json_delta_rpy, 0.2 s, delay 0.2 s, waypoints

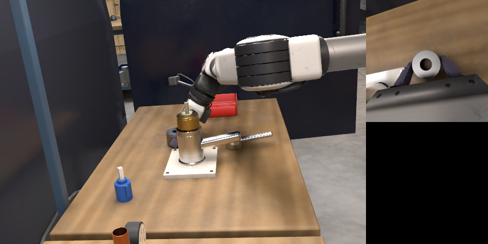R 815 -214 20, 55 3 -83, 3 -100 -1, 70. Base. Camera 598 829 431, 17 -93 -33, -98 -15 -10

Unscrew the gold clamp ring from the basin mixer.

{"arm": {"position": {"x": -0.4, "y": -0.2, "z": 41.5}, "rotation": {"roll": 0.5, "pitch": -0.1, "yaw": 0.1}, "grip": 0.58}, "base": {"forward": 0.1, "left": 0.4, "turn_left": 0.0}}
